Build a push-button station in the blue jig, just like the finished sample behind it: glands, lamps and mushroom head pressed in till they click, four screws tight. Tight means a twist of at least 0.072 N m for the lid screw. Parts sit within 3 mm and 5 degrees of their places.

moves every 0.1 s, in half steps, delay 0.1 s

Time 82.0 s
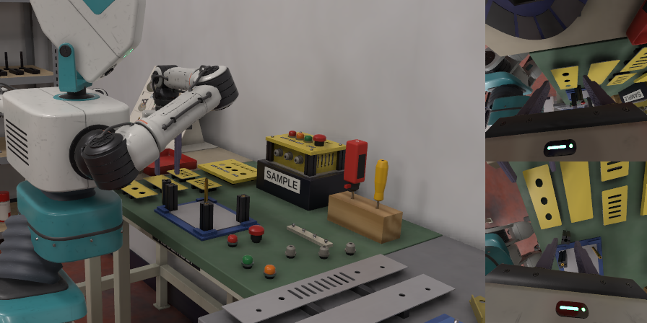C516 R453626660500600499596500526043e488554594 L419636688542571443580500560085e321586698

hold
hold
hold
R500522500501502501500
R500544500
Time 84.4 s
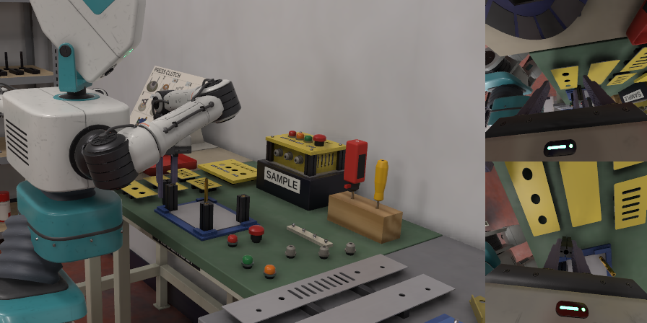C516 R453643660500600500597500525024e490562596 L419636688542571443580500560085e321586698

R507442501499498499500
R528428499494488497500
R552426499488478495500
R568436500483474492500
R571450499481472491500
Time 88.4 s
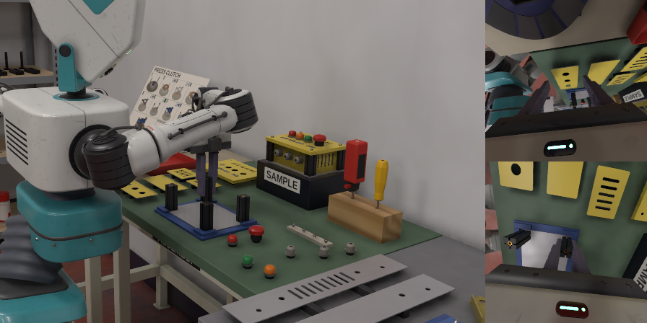C516 R481640659500600500580500560024e500565586 L419636688542571443580500560085e321586698

hold
hold
hold
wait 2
R505478494501500501500 L499518501
R513456482503500503500 L499536504
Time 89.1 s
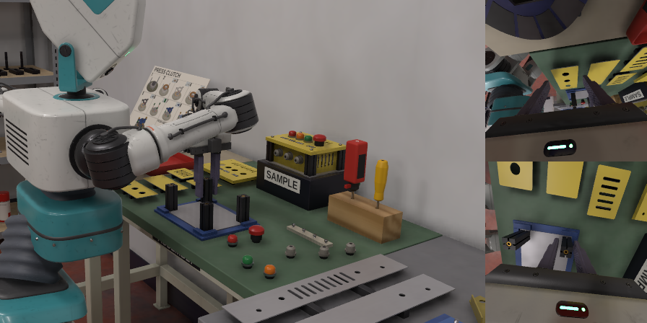C516 R481640658500600500580500560038e500566586 L419637688542571443580500560085e321586698

R528454458506502505500e530470441 L500538503500502500500
R541462437509500508500e544480413 L500530500500502500460
R547464427510500509500 L500518500500500500460
R549464425509500508500 L500506500500498500460
R549468425509500508500
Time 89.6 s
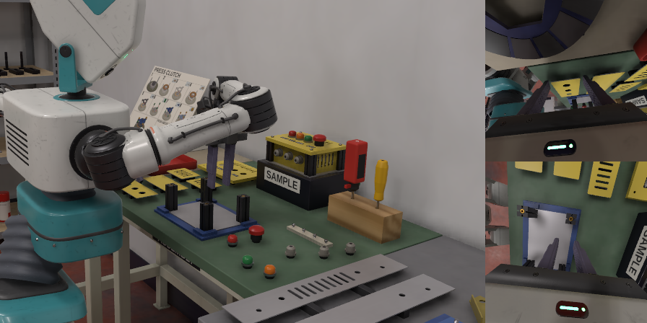C516 R491628644494599509580500559038e509561567 L419645689542571443581500559077e322586699

R549470425510500509500 L499500501500500500460
R550476424510500509500 L500500500500502500490
R550482424510500509500 L500500500500500500490
R550492421510500509500e501518401 L500500500500500500490
R550498421509500508500
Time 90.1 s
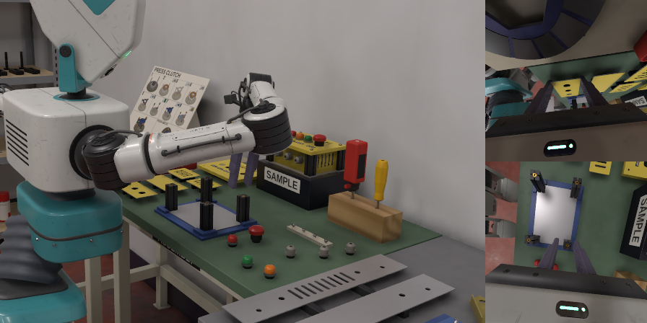C516 R505621623486597520580500559038e515564538 L419645689542571443581500559069e322586699

R551506422509500508500
R550516424510500509500
R550524424510500509500
R549530425509500508500
R547534427509500508500
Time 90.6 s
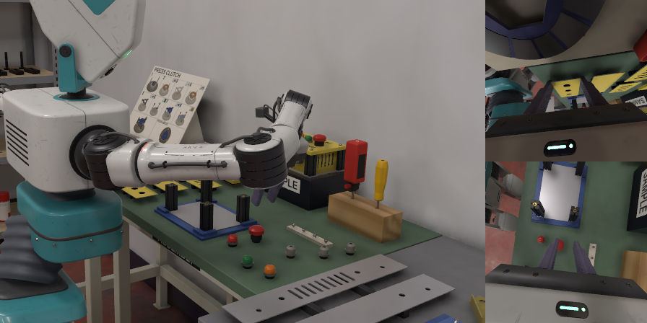C516 R519625601478593530580500559038e512573512 L419645689542571443581500559069e322586699

R547534427510500507500
R548534430510500507500
R542532436509500508500
R534526450506500505500
R522516466503500503500e491502486
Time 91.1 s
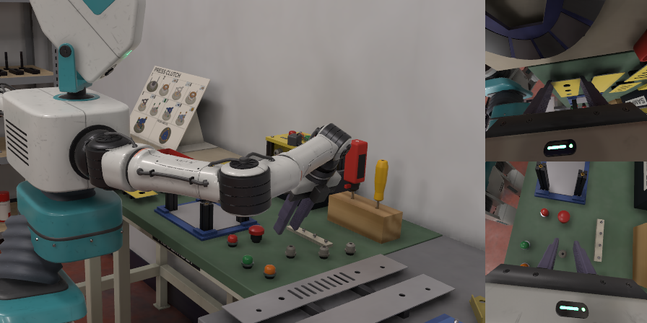C516 R531634582471587539580500559038e505580497 L419645689542571443581500559069e322586699

R509508484501500501500e497496497
hold
R500500500
hold
hold
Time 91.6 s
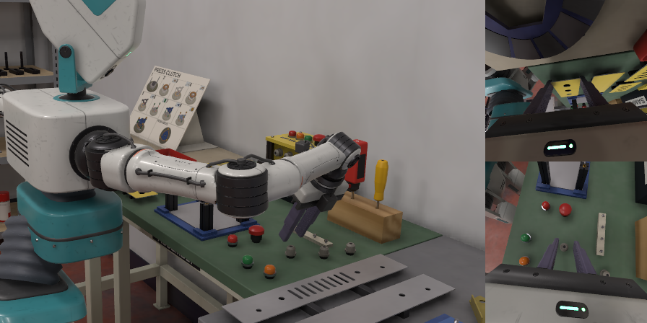C516 R533635579470586540580500560038e504581496 L419645689542571443581500559069e322587699

R499518499
R496534499
R497536500
R500530500
R500518500
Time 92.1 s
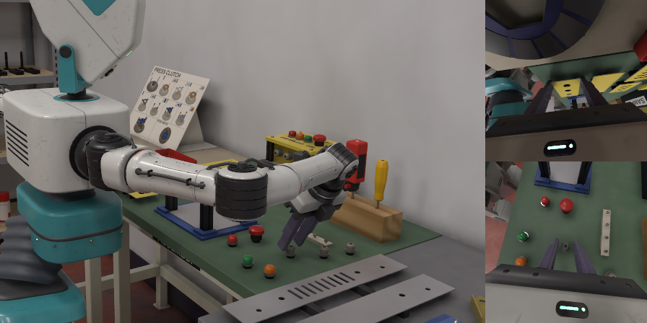C516 R533642579470586540580500560038e504582495 L419645689542571443581500559069e322587699

hold
hold
R500500500499500499462
hold
hold
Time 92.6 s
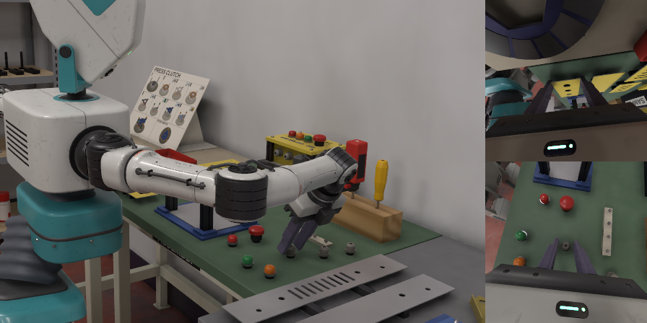C516 R533643579470587540580500560038e504582495 L419645689542571443581500559069e322587699

hold
hold
hold
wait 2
R499472501
R495448506
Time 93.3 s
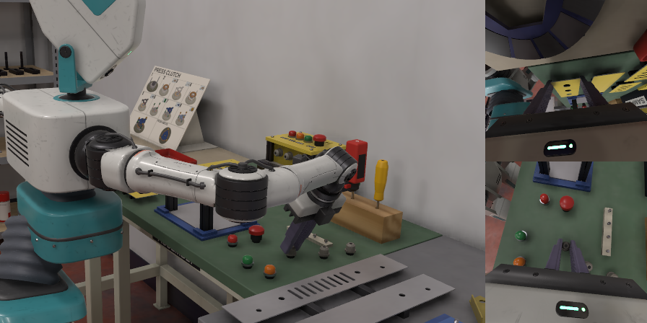C516 R533643579470587540580500560020e504582495 L419645689542571443581500559069e322587699

R472448528
R446460554
R437470567
R433478571e515488525
R431480570e517486529
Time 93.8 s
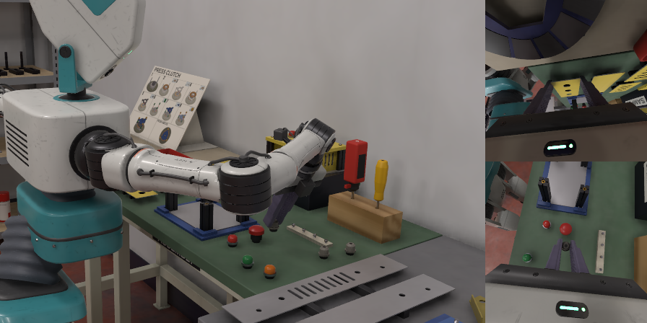C516 R521631591471587539580500559020e505580498 L419645689542571443581500559069e322587699

R431480570e517482532
R431480570
R431480570
R431480570
R431480573
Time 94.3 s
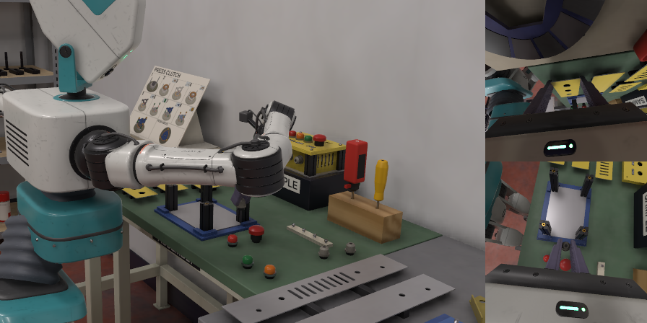C516 R502626610471587539580500560020e511575508 L419645689542571443581500559069e322586699

R430482571
R431484570e516478569
R431486570e511470575
R430490571
R428492570
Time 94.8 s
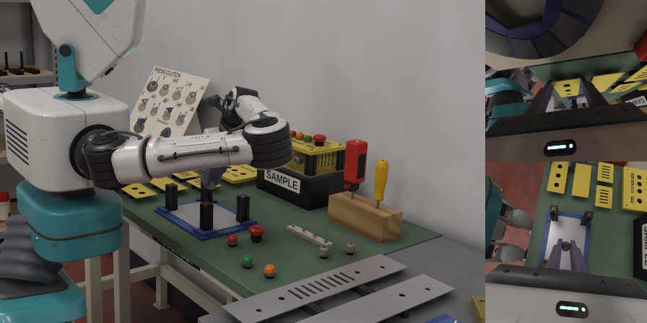C516 R482621630471587539580500560020e515569528 L419645689542571443581500559069e322586699

R428494570
R431498570
R428502570
R427506569e479480586
R430510569
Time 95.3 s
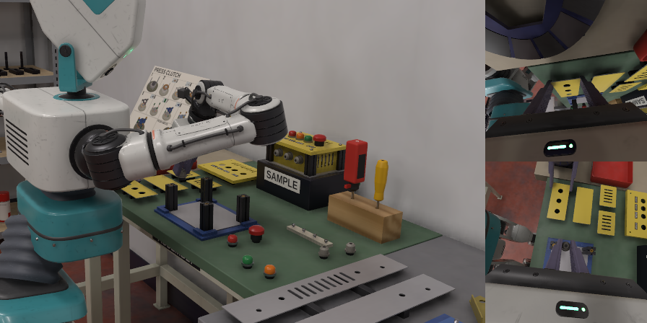C516 R462621650470587539580500560020e514563553 L419645689542571443581500559069e322586699

R430514569
R428518567
R428524564
R429530563
R432532563
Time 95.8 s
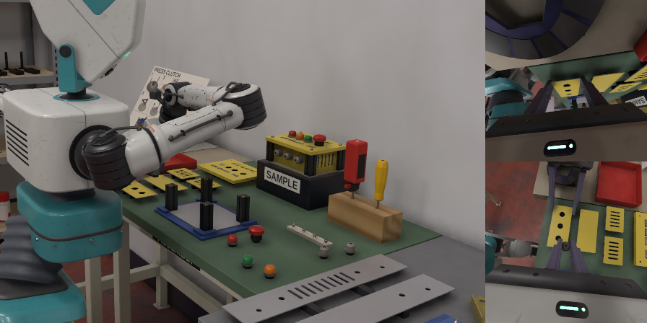C516 R441626669470587539580500560020e504561578 L419645689542571443581500559069e322586699

R431532564
R431530561
R438528557
R454522545
R470516530
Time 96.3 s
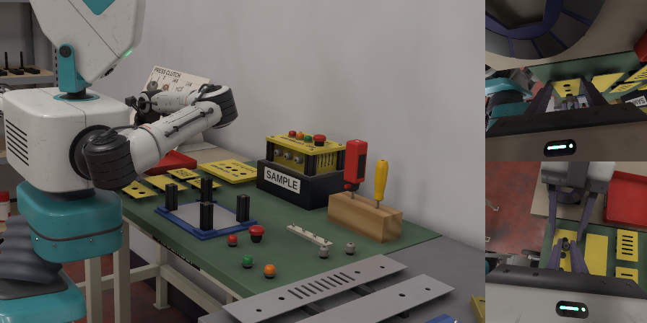C516 R422634685470587539580500560020e489566598 L419645689542571443581500559069e322586699

R487508515
hold
hold
hold
hold
R501512499e500498500
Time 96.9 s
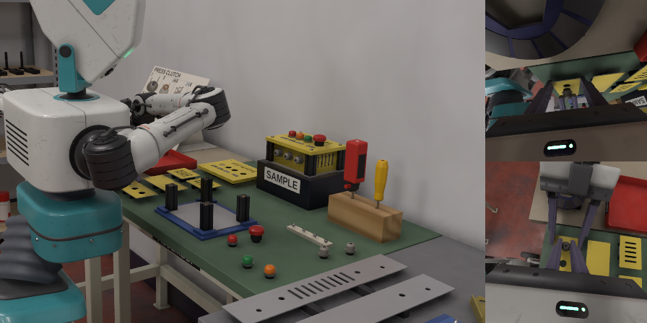C516 R420636688470587540580500560020e484567602 L419645689542571443581500559069e322586699

R504524498
R503526500
R500522500
R499518501
R499522501
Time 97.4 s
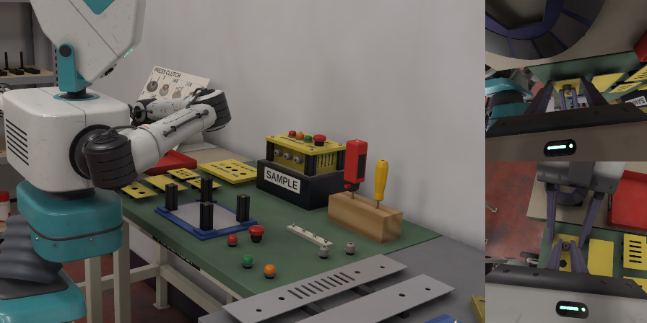C516 R420640688470587540580500560020e485569602 L419645689542571443581500559069e322586699

R499524501
hold
hold
R500512500
R501502499499500499520
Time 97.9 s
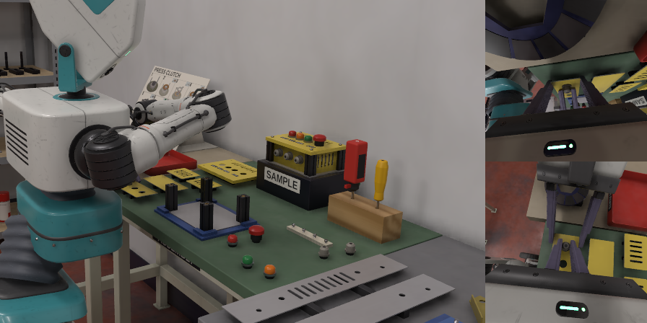C516 R420641688470586541580500560020e485569602 L419645689542571443581500559069e322586699

hold
hold
R500500500
hold
L500498500
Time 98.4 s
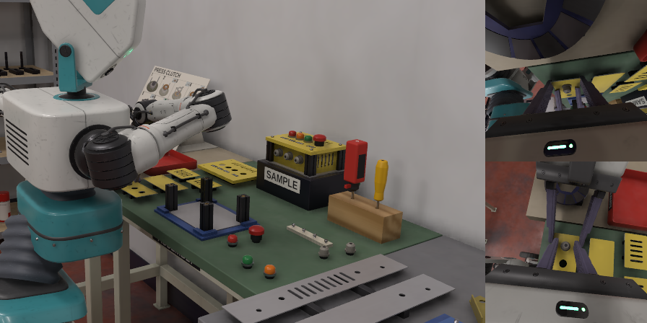C516 R420641688470587540580500559040e485569602 L419645689541571443581500559069e322586699

hold
hold
R507478493
R517458481
R538460459
R555472436
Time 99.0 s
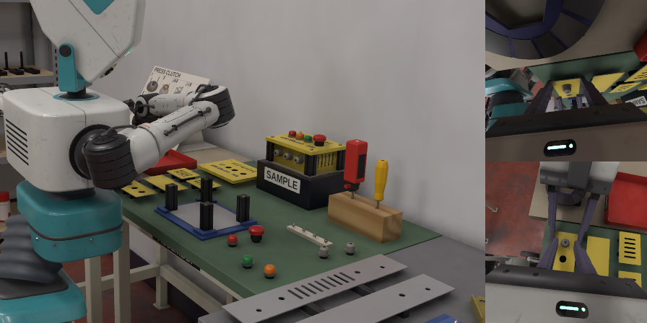C516 R423635685470587540580500560040e487566600 L419645689542571443581500559069e322586699

R564476426
R564478423
R563478425
R564478426
R566478425e542492412
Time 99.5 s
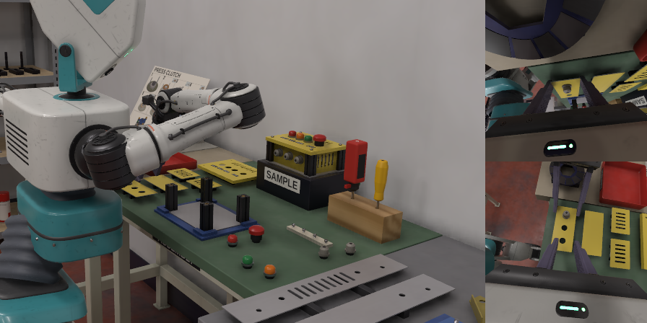C516 R440628664470586541580499559040e503561579 L419645689542571443581500559069e322586699

R566478425e535492408
R566480425
R567484426
R570486429
R572490430
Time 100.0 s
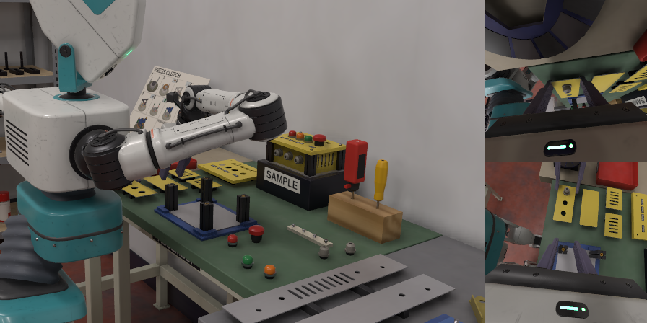C516 R459622644470586541581499559040e513561553 L419645689542571443581500559069e322586699

R574494430
R576496431
R578498435e494518414
R579502437
R581506438
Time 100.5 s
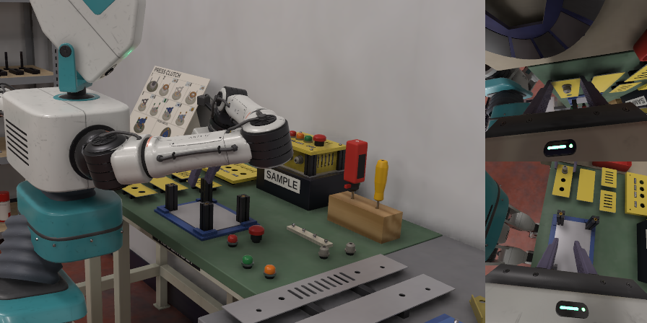C516 R480620625470586541580500559040e515567526 L419645689542571443581500559069e322586699

R582508439
R583510441
R584514444
R584516446
R582518448e487510469
